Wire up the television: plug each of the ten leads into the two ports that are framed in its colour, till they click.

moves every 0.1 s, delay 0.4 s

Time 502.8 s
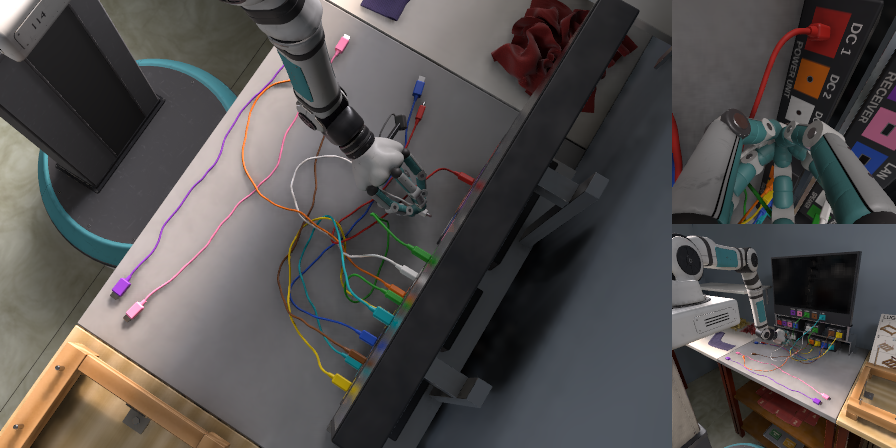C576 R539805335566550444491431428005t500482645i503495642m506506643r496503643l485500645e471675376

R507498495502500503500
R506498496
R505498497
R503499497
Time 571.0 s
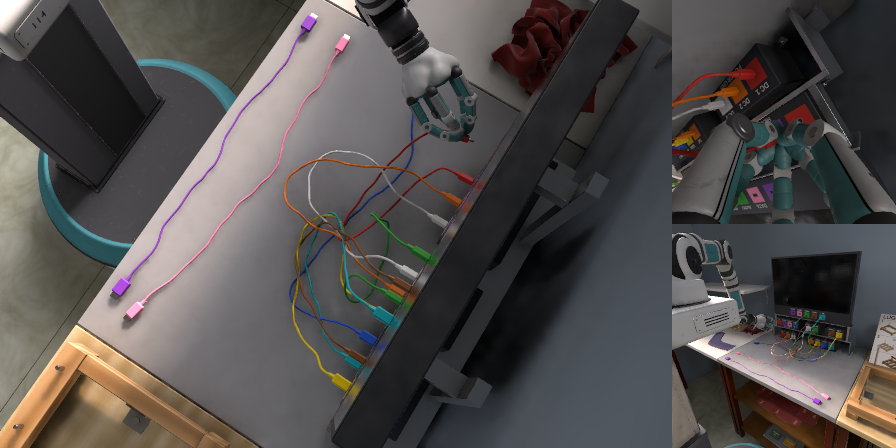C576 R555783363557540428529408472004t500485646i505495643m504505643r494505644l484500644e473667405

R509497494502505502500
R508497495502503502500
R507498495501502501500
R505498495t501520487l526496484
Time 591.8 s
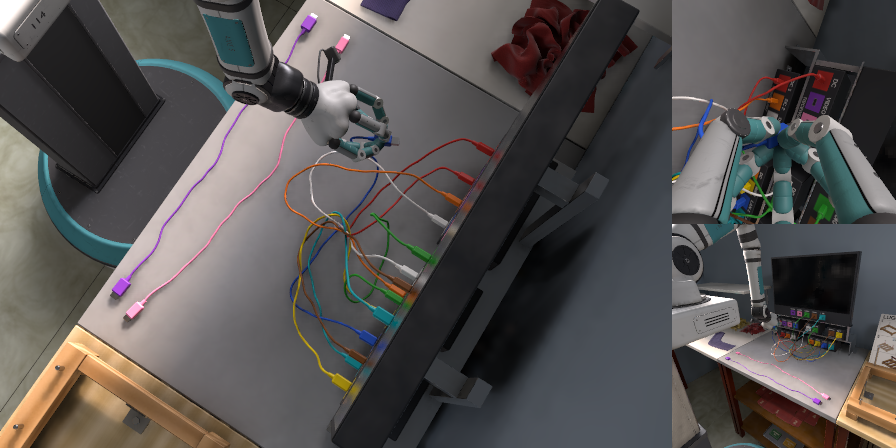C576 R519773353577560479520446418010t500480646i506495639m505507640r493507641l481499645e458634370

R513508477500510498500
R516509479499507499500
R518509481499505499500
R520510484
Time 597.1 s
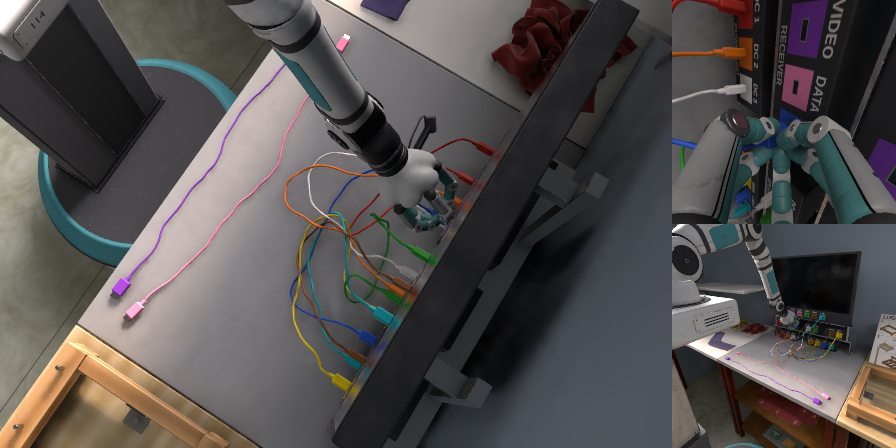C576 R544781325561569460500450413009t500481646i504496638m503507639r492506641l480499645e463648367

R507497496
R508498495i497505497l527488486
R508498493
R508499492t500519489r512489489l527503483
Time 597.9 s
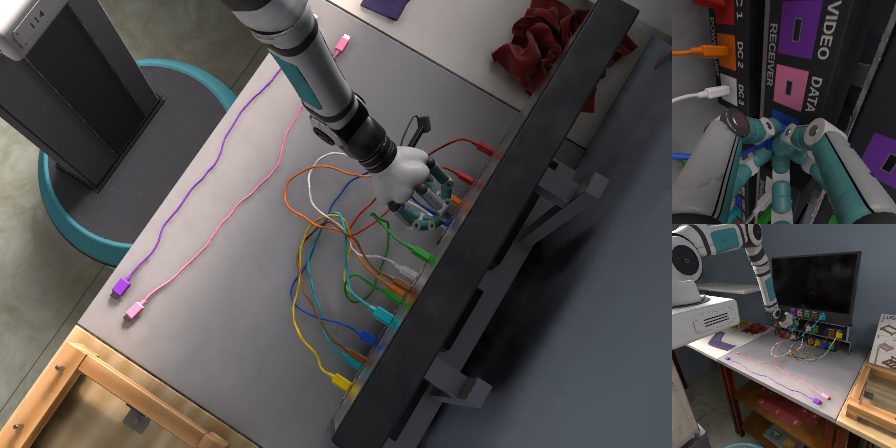C576 R545781325568557455493443418009t500481645i499496634m504506639r492506641l480499645e465652367

hold
R509499492
hold
hold
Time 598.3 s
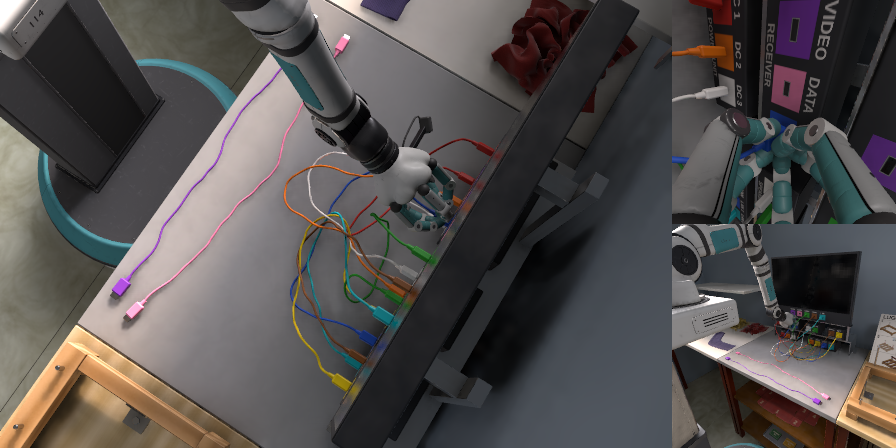C576 R546781324568558455493443418008t500481645i499496633m504506639r492507641l482501644e465652367

R507499493t500510495i499502500m496495496r506494495l513500493
R505498495t500501500i500500501m499500500r500499500l501500500
R501497497t500499500i501500500m500501500r499500500l499500500
R494496501500500499500m500501500r499501500l500499500
R486491507501500501500t500500499i502500500m501502500l500499499
R479485511t500500499i503500501r499501500
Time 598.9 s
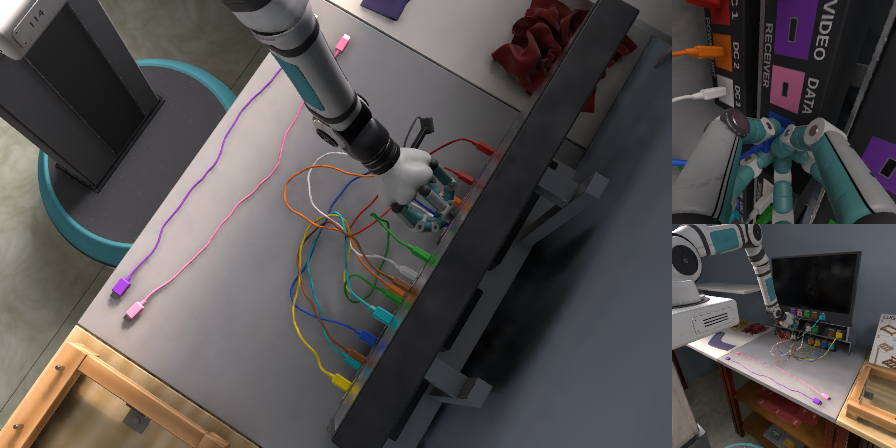C576 R546781324568557455493443418009t500480646i498496633m505506639r493508641l482502644e465652367

R478473512501500501500t500497499i507499503m503505501r497504501l497498500
R480463510501500501500t500493500i517497508m507511504r494510503l494495501
R482454507501502502500t500494501i520497511m508512506r493511504l494493502
R481451505501503502500i519497509m507511505r494510503l495493502
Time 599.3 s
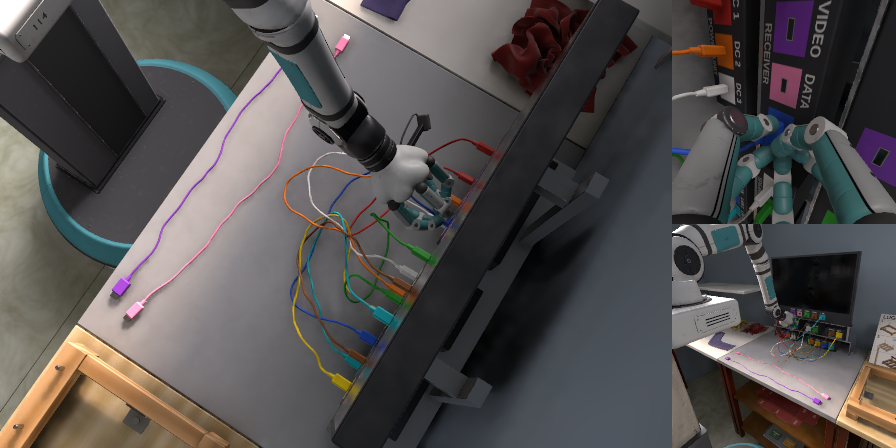C576 R542778326568558455493444418013t500478646i500495633m506507639r492509642l480501644e463646368

R474454503501506501500t500498501i513498506m505507503r496506502
R464461501500509502500i508499503m503504502l498497501
R456471499500512502500r499502501
R451482497500515502500t500498500i504499501m502503501r499503501l498499500
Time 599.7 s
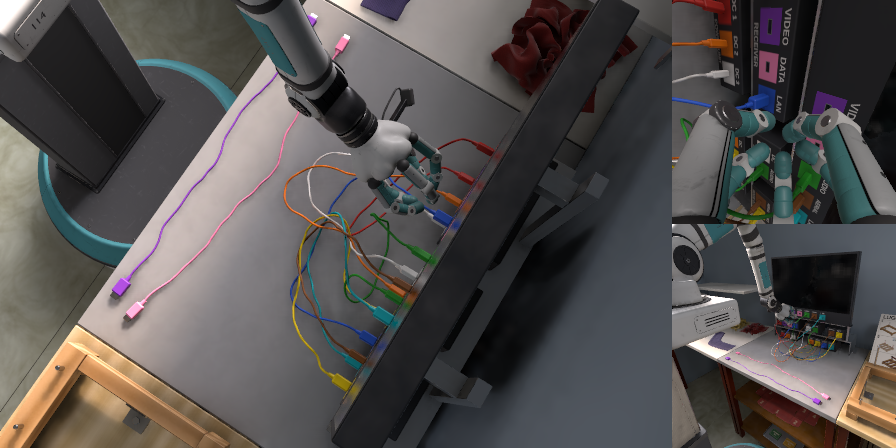C576 R534760330566560455493445417035t500472646i519493643m514519645r485519645l474494646e455628372

R449496495500516502500l498499500
R449508494500517502500
R450518492500517502500
R453524490500517502500
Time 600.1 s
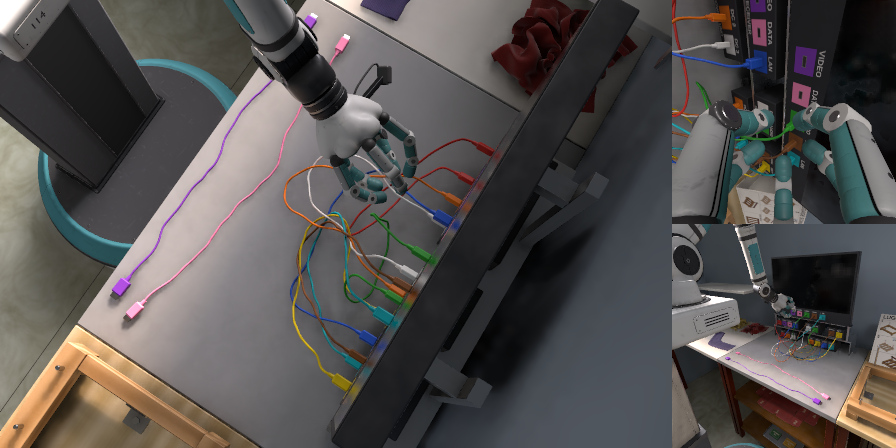C576 R516747329556562445480445419042t500470647i527491646m517523647r483523646l472491647e444614377

R455529488500517503500
R457530486501518502500
R458529485501518502500
R459528483501518502500
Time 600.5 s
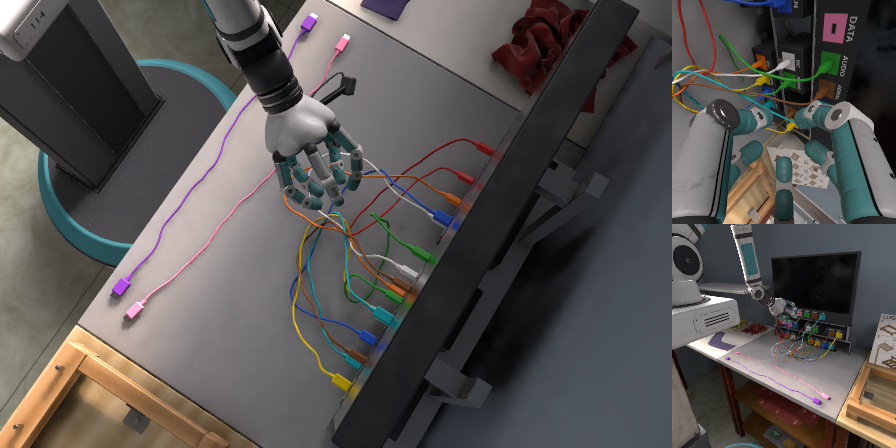C576 R494754326539564433463445426045t500469646i529491646m518525647r482525647l471491647e446615376

R460526482501519502500
R461523481501519502500
R461520480501518502500
R460518481502518502500
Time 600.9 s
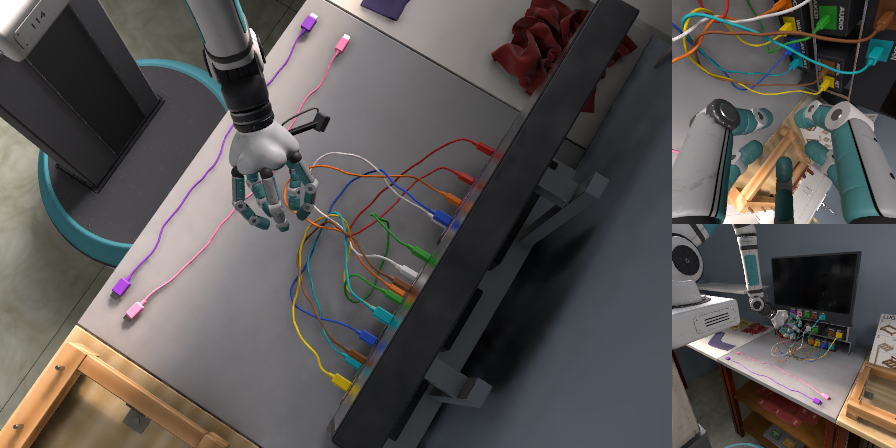C576 R476767319518566427446444437045t500469646i529491647m518525647r482525647l471491647e452625370

R460517481502519502500
R459516482502519502500
R457515483502519501500
R455514484502518501500
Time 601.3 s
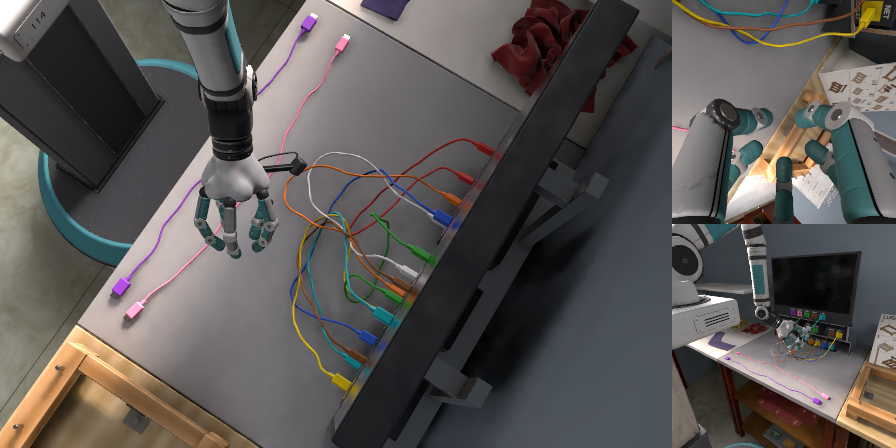C576 R459776310495567426432444453045t500469646i529491647m518525647r482525647l471491647e453633361

R454515485502518501500
R454516486502518501500
R458517487501517501500
R463519490501514501500
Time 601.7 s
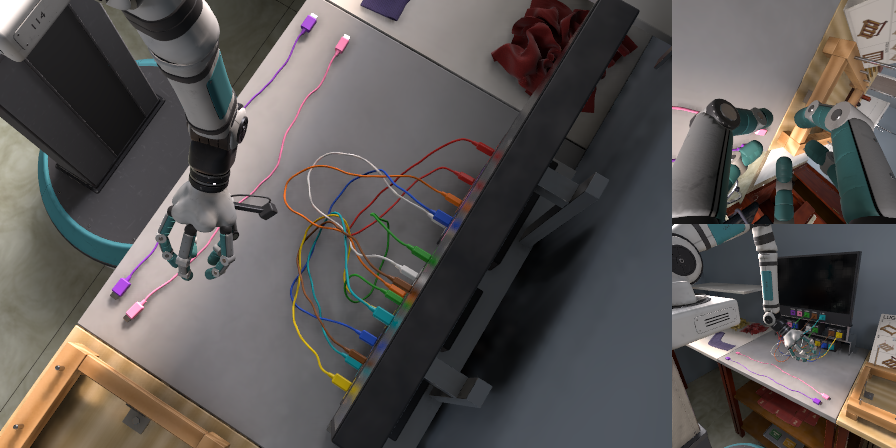C576 R440783303474569433423443472045t500469646i529491647m518525647r482525647l471491647e449638350

R474519493501510500500
R485518496501506500500
R493511499
hold
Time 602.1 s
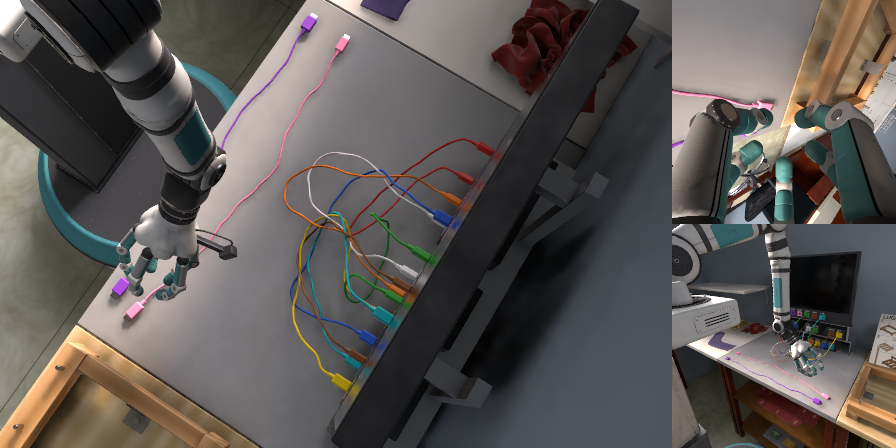C576 R421791297457570443419442490045t500469646i529491647m518525647r482525647l471491647e443646338

hold
hold
hold
R500500500
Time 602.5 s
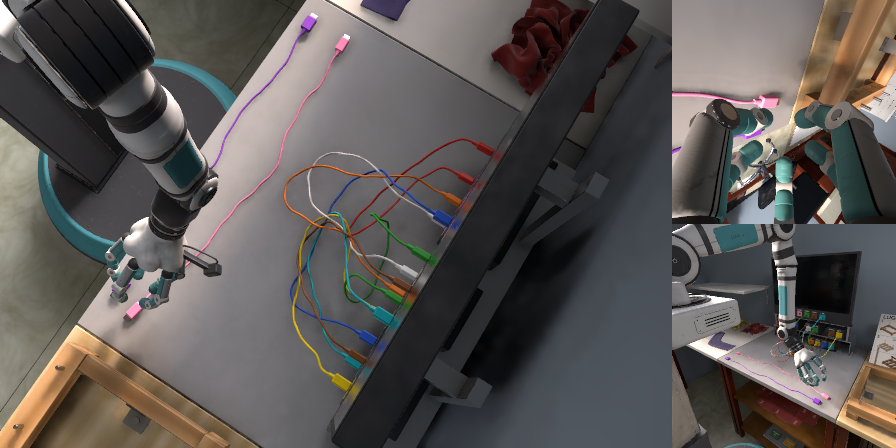C576 R417797296454571446418442494045t500469646i529491647m518525647r482525647l471491647e442651335

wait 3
R496508495500501500500
R493517490500502500500
R491520488500503499500
R492517489
R492513490500501500500
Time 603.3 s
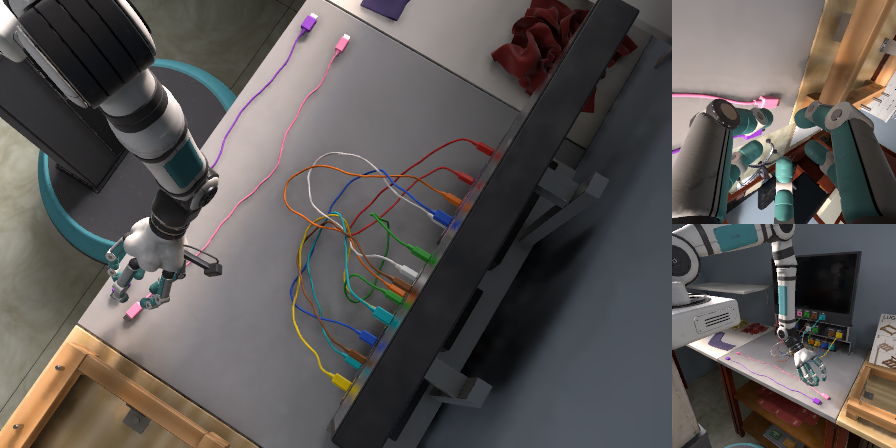C576 R417797296454571446418442494045t500469646i529491647m518525647r482525647l471491647e441652334

R492511492500501500500
R492508493
R493505493
R496504496
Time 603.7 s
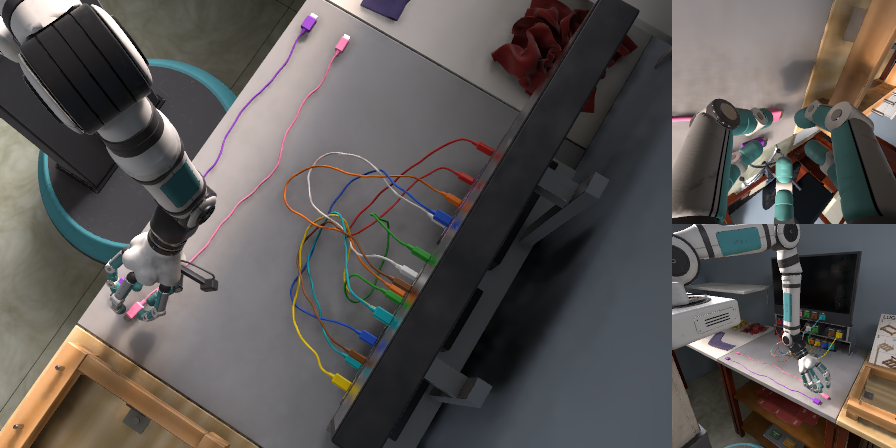C576 R414805291453571448418443497045t500469646i529491647m518525647r482525647l471491647e439660329

R498504499t500502500i499500500m499498500r501498500l502500500
R500502500499501500500t500505500i495502500m497495500r503496500l505501500
R500502500t500507501i492503500m495492500r505493500l508502500
R499502500500500500500t500509500i490503500m493491500r506491500l509503500
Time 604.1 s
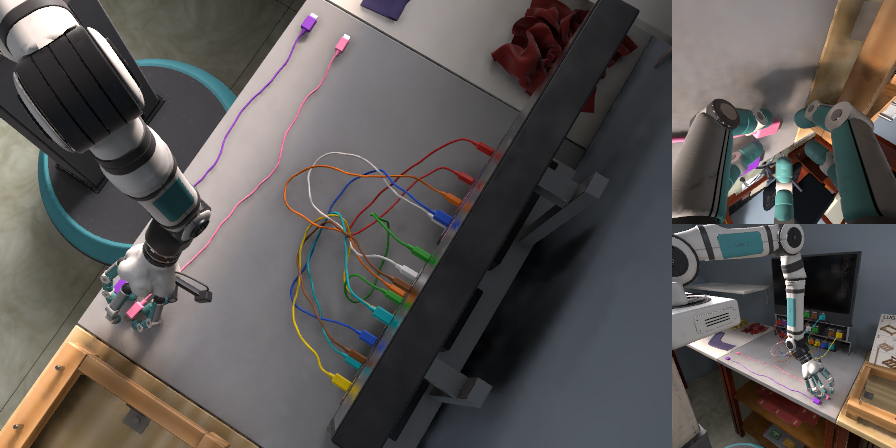C576 R411809287452571448418443497045t500469646i529491647m518525647r482525647l471491647e436663327

R499502501t500501500i489503500m493491500r507490500l500499500
Rt500497500i495502500m496495500r503495500
R499500501i494502499m497496499r503496499
Rt500505499i496501497m497496497r503496497l508500498
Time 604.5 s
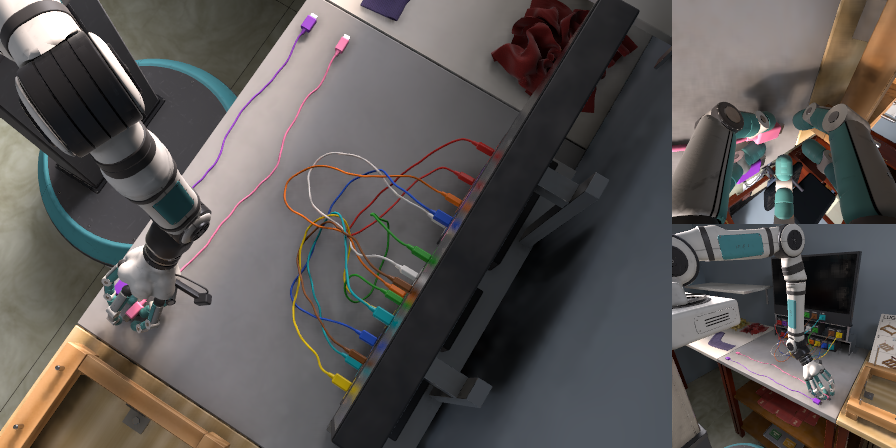C576 R411810287452570448418443499033t500475647i523493647m514519647r486520647l475493647e436664327

Rt500509497i491503494m494491493r506492494l513502495
Rt500512495i488504492m492489491r508489491l518504492
Rt500509496i493502495m495493495r505494495l514500494
Rt500505498i498502499m498497499r503499499l510497497
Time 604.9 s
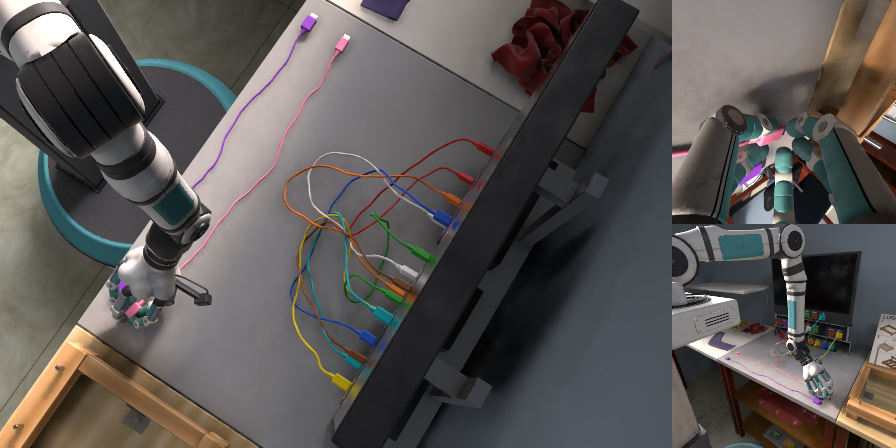C576 R411810287452571448418443498021t500476646i515495647m509513647r490513647l475494646e436665327

Rm498498499
hold
Rl510496496
hold
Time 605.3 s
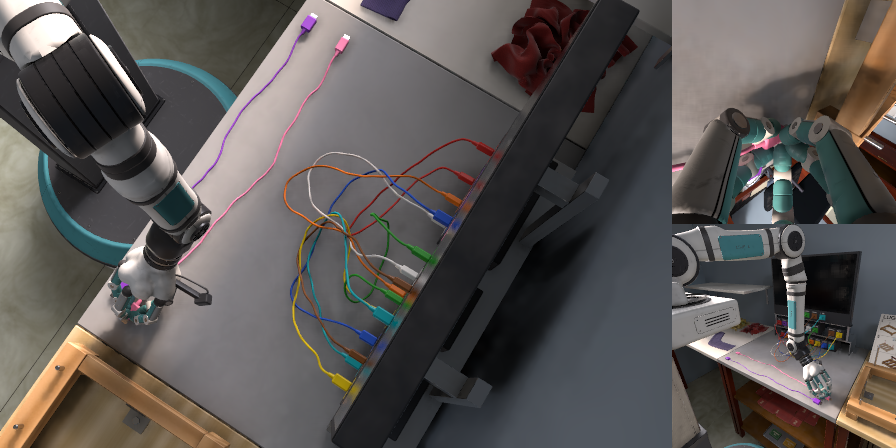C576 R411811287452571448418443498009t500481645i508495642m506507642r494506642l480500645e436665327

hold
R502490503500498500500t500506497i498503498m497497497r503498498
R505481505499496500500
R511473509498494499500
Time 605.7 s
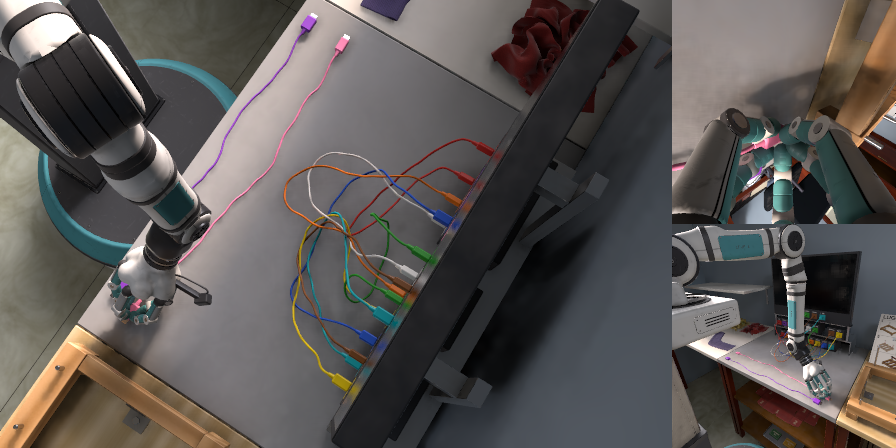C576 R411810287452571448418443498010t500480646i509495642m506507643r493507643l480500645e436665327

R515468514499491499500
R520466520498487499500
R524468525497484499500i498503498m496496497r504497497l511497495
R526473528497483499500t500508496i496504497m495495496r504496496l513497494
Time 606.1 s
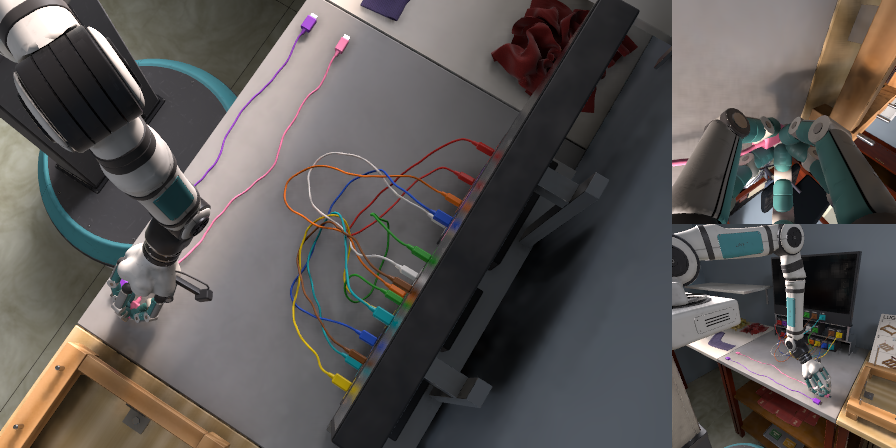C576 R413805289454570446418443495010t500481646i508495642m506507643r494507643l480500645e438658329

R526477528498483499500t500509495i495504496m495494495r505495495l514498493
R526481529498483499500i494505496m494493495r506495496l515498493
R526483529498483498500t500509495r505495496l515497493
R526485529498483498500
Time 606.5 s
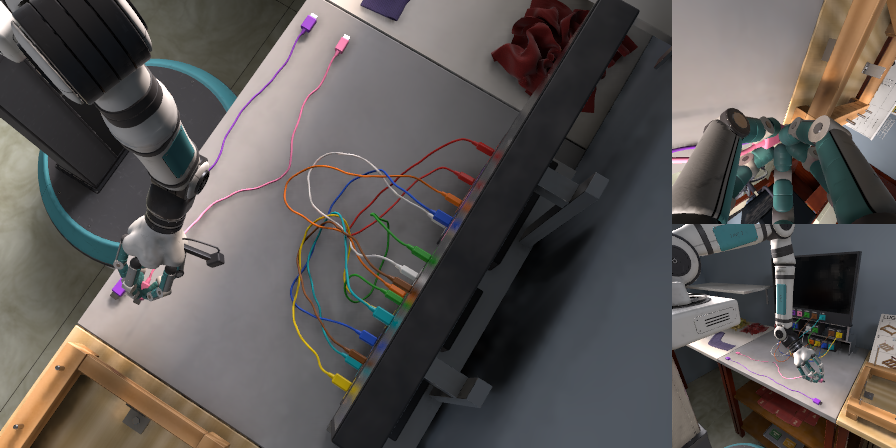C576 R423791298468569435420444480009t500481646i508495642m506507643r494506642l480500645e444645340

R525487529498483498500
R526488530498483498500
R527489531498483498500
R528490531498483497500
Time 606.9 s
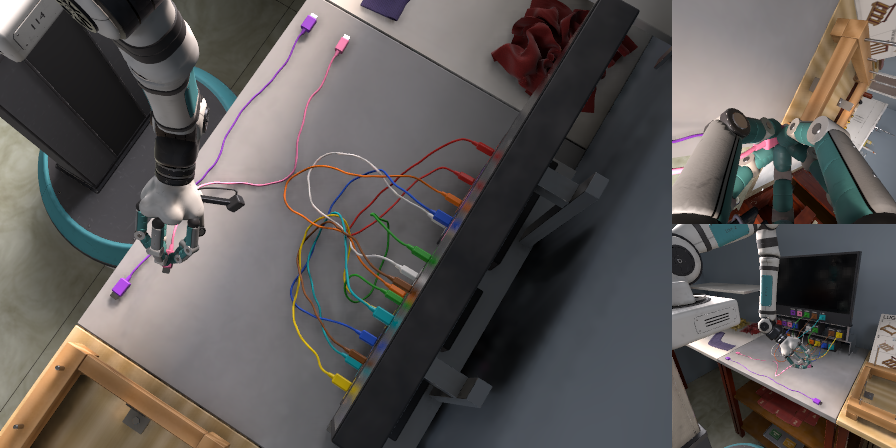C576 R435783310487567427426445462007t500481645i506495641m506506642r494505641l480501644e451639352

R528491531499483497500
R528492532499483497500
R528493532499483497500
R528494532499483497500
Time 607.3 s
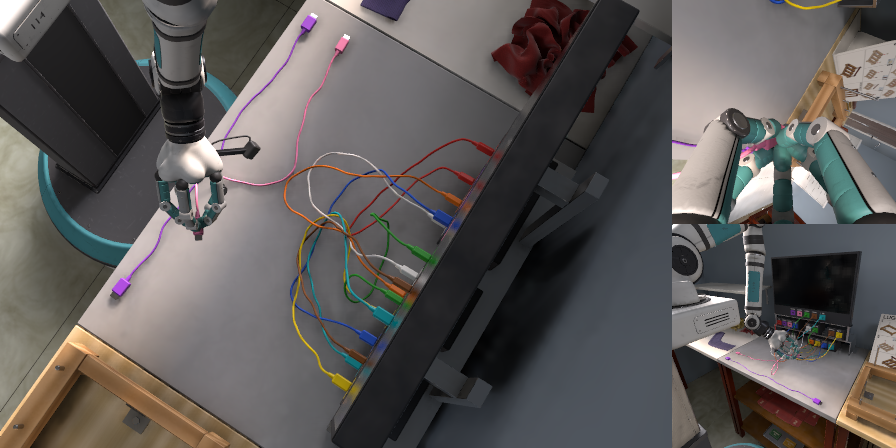C576 R448778324508565424436445446007t500481645i505495640m506506643r494505641l480501644e458637366

R529495532499483497500
R530495532500482497500
R531496532500482497500
R533496531500483497500
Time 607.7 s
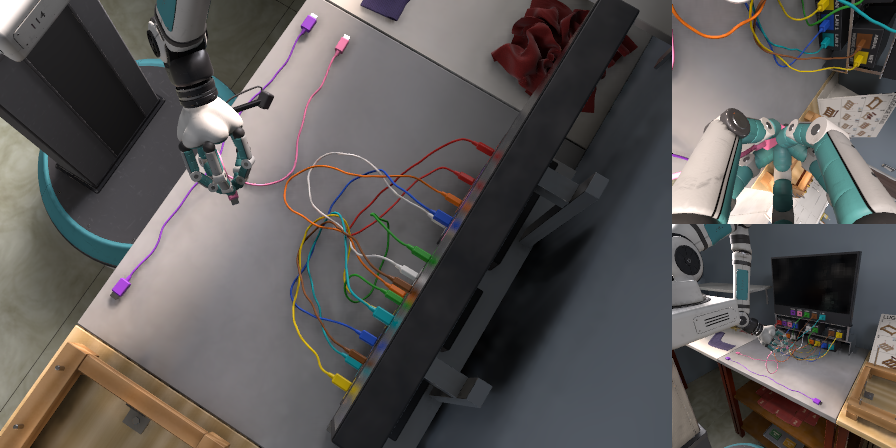C576 R461775338530563428450446432007t500481645i505495640m506506643r494505641l480501644e462636380

R536496529500483497500
R539495525500483497500
R542495520501484497500
R545496511501486498500
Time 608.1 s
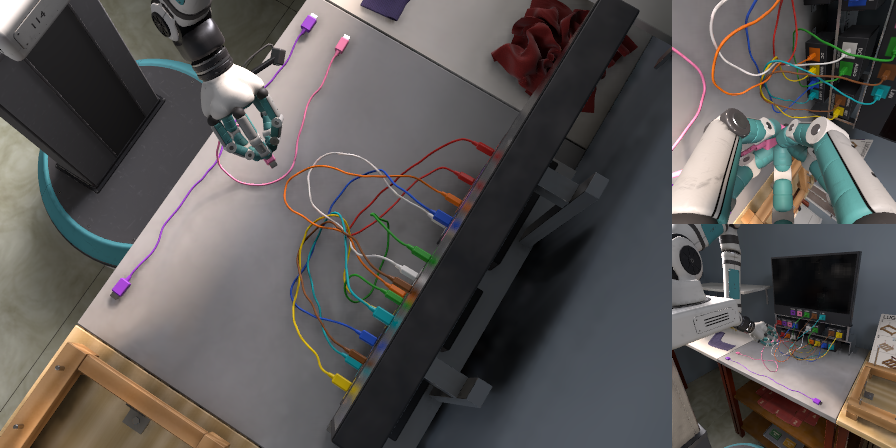C576 R476773353550561438467448422007t500481645i505495640m506506643r494505641l480501644e463635390

R547497501501488498500
R546500491501491498500
R544502484501494499500
R541505478500496499500
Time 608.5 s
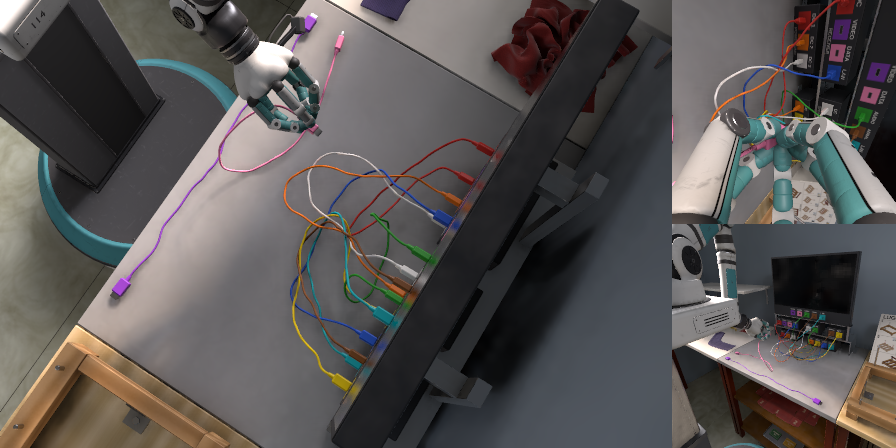C576 R494772364565559452484449416007t500481645i505495640m506506643r494505641l480501644e462633392

R537507474
R531509474500499500500
R527509476
R523508480
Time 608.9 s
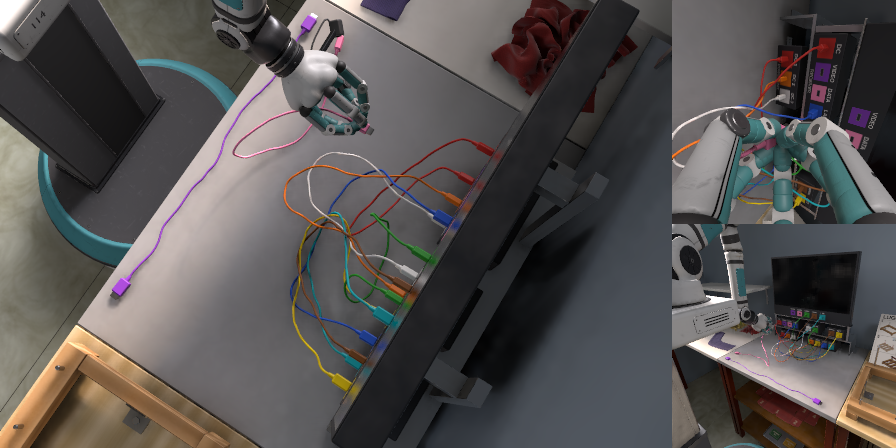C576 R515772360572558461494449414007t500481645i505495640m506506643r494505641l480501644e463635384

R522507483
R521508484
R520508485
R517508487
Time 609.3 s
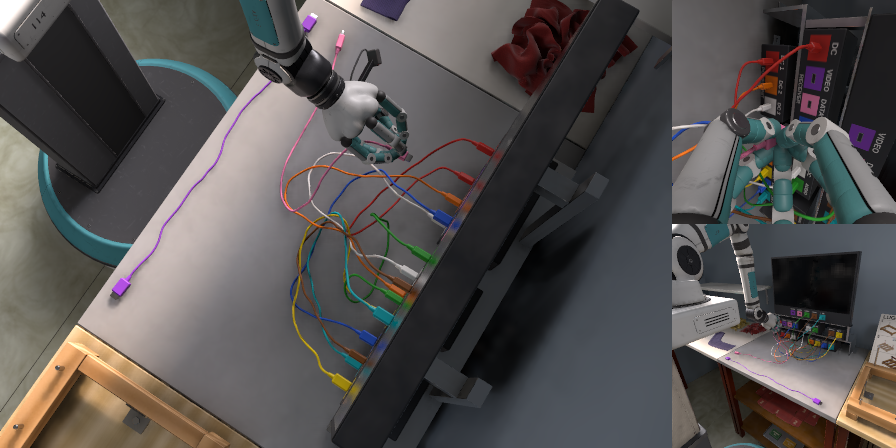C576 R529777349572558462495449414007t500481645i505495640m506506643r494505641l480501644e464641378

R514506490
R508502495
hold
hold
